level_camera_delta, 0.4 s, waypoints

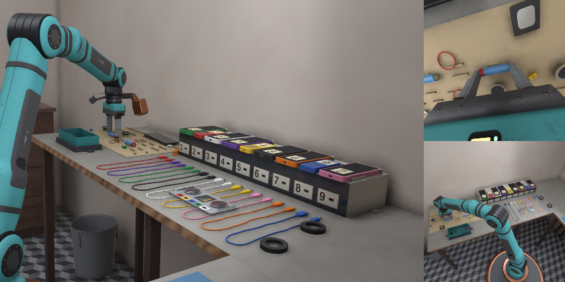R -388 336 1742, 0 100 0, -62 0 79, 64. Camera 360, 1 20 98, 100 -5 0

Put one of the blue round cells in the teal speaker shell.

R499489498500500500488
